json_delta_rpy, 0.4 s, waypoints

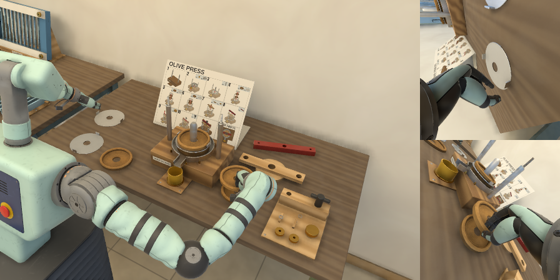R 468 -513 869, 18 13 -97, 77 60 22, 4, tips 14 33 103, 19 49 104, 5 49 104. L 649 309 828, 69 22 -69, -19 97 11, 10, tips 13 -23 104, 13 -55 105, 6 -36 62. Base. Camera -311 -760 1720, 71 34 -62, 46 -88 5

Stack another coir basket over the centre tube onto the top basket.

{"right": {"position": {"x": -77.7, "y": 106.6, "z": 98.6}, "rotation": {"roll": 1.3, "pitch": -0.8, "yaw": -8.2}, "grip": 0.00, "thumb": {"thumb_x": 0.8, "thumb_y": 16.9, "thumb_z": -7.3}, "index": {"index_x": -1.2, "index_y": -8.9, "index_z": -3.4}, "middle": {"middle_x": -0.5, "middle_y": -9.5, "middle_z": -4.6}}, "left": {"position": {"x": -0.2, "y": 0.2, "z": 0.1}, "thumb": {"thumb_x": 0.1, "thumb_y": 0.2, "thumb_z": 0.0}, "index": {"index_x": -0.1, "index_y": 0.2, "index_z": 0.0}, "middle": {"middle_x": -0.1, "middle_y": 0.9, "middle_z": -0.5}}, "base": {"forward": -0.1, "left": 0.2, "turn_left": 0.0}}
